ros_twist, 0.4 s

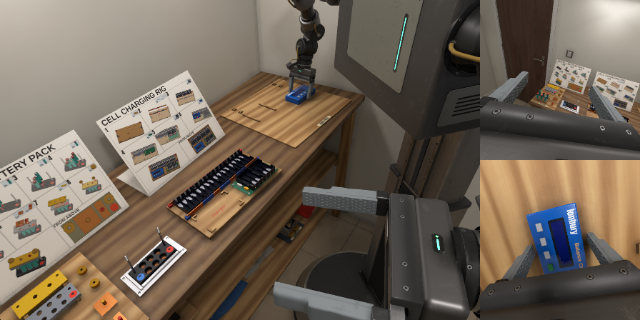R 27 -708 34, 18 13 -97, 56 -83 0, 94. L 433 399 505, 85 -52 -7, -52 -85 -5, 110. Base. Camera 504 573 759, -9 -77 -63, -97 20 -10

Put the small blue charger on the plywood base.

right_twist: {linear: {x: 0.000, y: 0.000, z: -0.001}, angular: {x: 0.00, y: 0.00, z: 0.01}}
right_gripper: {position: 0.068}
left_twist: {linear: {x: 0.000, y: 0.000, z: 0.000}, angular: {x: 0.00, y: 0.00, z: 0.00}}
left_gripper: {position: 0.110}
cmd_vel: {linear: {x: 0.000, y: 0.000}, angular: {z: 0.000}}
